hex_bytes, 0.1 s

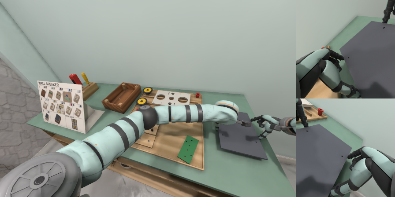R 450 493 289, -24 97 9, 34 0 94, 59, tips 11 -8 102, 12 90 103, 6 36 63. L 297 491 343, 10 99 -2, -31 1 -95, 59, tips 9 8 102, 13 -90 103, 5 -37 63. Base. Head 34 29. Camera 526, -9 64 77, 99 13 0

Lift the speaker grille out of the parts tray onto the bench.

7F77F88317F97FB7F65008008008008008008008008008007F980883B81880D804519800800800800800800800800800800800800800800
